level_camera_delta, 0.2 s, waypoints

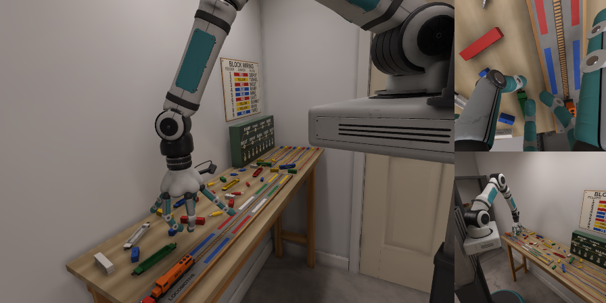R -129 308 530, 0 100 -1, -19 -1 -98, 29, tips 0 -22 146, 110 -35 132, 13 18 147, -13 18 146, -113 -37 129. Base. Camera 370, -2 24 97, 100 9 0

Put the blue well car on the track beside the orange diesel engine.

R495500547500543500501t500500500i504499496m500500500r500500500l501500501 B500500500
